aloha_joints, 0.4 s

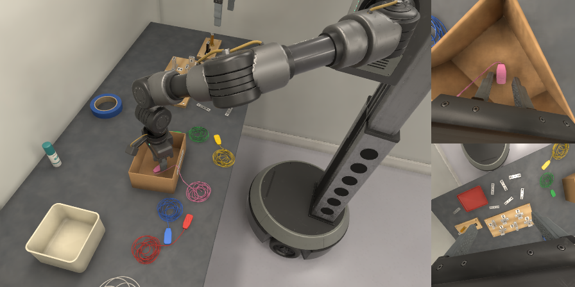R joints 128 -18 -125 76 -50 46 -171, 510 89 331, 0 0 -100, 0 100 0, 110. L joints 84 49 -119 66 -58 9 -13, 540 514 27, -1 0 -100, 83 -56 0, 38. Torso joints 839. Camera 212 991 790, 20 -62 -76, -93 -37 6
[1.465, 0.851, -2.077, 1.160, -1.005, 0.159, -0.227, 0.34, 2.232, -0.320, -2.179, 1.322, -0.878, 0.797, -2.980, 1.00, 0.839]

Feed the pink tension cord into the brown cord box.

[1.618, 0.931, -2.048, 1.307, -1.154, 0.140, -0.201, 0.71, 2.233, -0.320, -2.178, 1.323, -0.878, 0.797, -2.979, 1.00, 0.839]
